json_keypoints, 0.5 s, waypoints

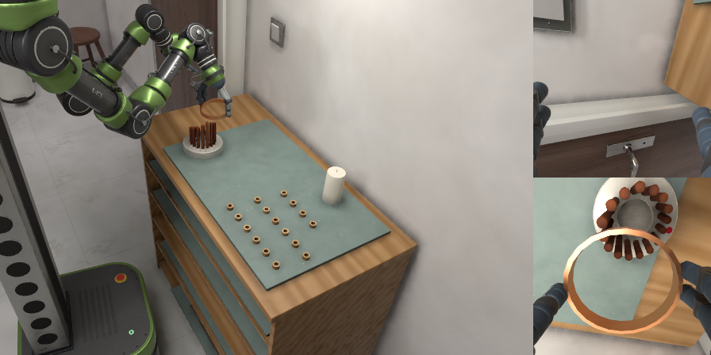R 556 97 1037, 10 4 -99, -47 88 -1, 99, tips 0 -58 145, 12 58 146, -12 58 146. L 576 327 1126, 91 19 -38, -37 -8 -93, 126, tips 0 75 145, 12 -74 147, -12 -74 147. Base. Camera 166 -1184 1825, 33 70 -63, 92 -37 6
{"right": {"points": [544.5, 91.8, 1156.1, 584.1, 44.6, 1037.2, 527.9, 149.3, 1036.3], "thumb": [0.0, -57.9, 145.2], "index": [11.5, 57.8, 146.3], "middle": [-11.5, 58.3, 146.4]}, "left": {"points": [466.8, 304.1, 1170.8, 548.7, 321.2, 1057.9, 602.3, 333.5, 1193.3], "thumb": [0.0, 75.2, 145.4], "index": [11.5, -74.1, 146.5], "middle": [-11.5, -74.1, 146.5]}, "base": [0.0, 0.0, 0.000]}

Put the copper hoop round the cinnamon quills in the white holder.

{"right": {"points": [539.7, 98.6, 1156.9, 578.5, 63.9, 1036.9, 501.1, 133.0, 1036.8], "thumb": [0.0, -46.2, 146.2], "index": [11.5, 47.1, 147.3], "middle": [-11.5, 48.4, 147.4]}}
